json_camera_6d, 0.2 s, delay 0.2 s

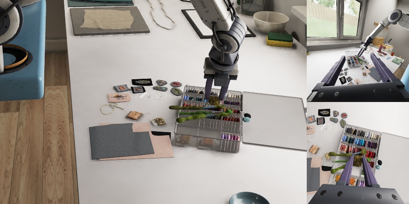R 163 -18 1267, -3 54 84, 100 5 0, 27. L -201 -354 1369, 87 33 -37, -45 21 -87, 80. Camera 708, 4 -87 -50
{"right": {"position": [0.163, -0.018, 1.267], "rotation": [0.040, -0.837, 0.545, 0.999, 0.048, 0.000], "gripper": 0.027}, "left": {"position": [-0.201, -0.354, 1.369], "rotation": [0.211, -0.920, -0.330, -0.448, 0.210, -0.869], "gripper": 0.080}}

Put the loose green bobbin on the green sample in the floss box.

{"right": {"position": [0.204, 0.037, 1.233], "rotation": [0.158, -0.827, 0.540, 0.987, 0.109, -0.121], "gripper": 0.022}, "left": {"position": [-0.201, -0.354, 1.368], "rotation": [0.211, -0.920, -0.331, -0.447, 0.210, -0.869], "gripper": 0.080}}
